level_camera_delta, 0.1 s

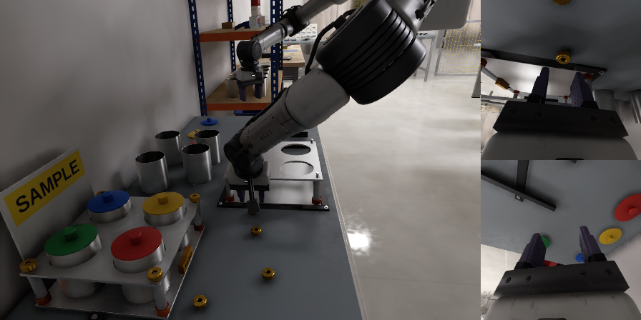R 25 291 1221, 0 100 0, -89 -1 -46, 59. L 7 414 678, 6 92 39, -99 0 15, 39. Base. Camera 471, -2 42 91, 100 5 0

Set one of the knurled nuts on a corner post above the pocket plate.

R500500500500500500500 L500502500
